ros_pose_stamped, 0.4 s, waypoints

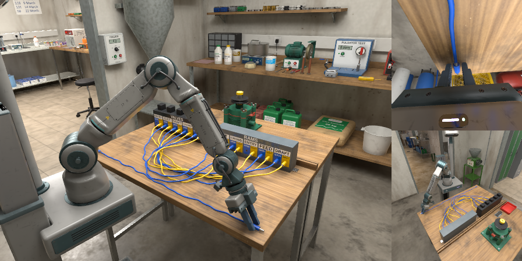R 399 -472 16, 7 -49 -87, 99 14 0, 22. Base. Camera -186 -860 664, 61 68 -41, 73 -68 -4
pose: {position: {x: 0.3989, y: -0.4724, z: 0.0158}, orientation: {x: 0.634, y: 0.730, z: -0.168, w: 0.193}}
gripper: {position: 0.0223}
base: {forward: 0.0000, left: 0.0000, turn_left: 0.000}

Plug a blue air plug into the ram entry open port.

pose: {position: {x: 0.3984, y: -0.4724, z: 0.0134}, orientation: {x: 0.634, y: 0.730, z: -0.166, w: 0.192}}
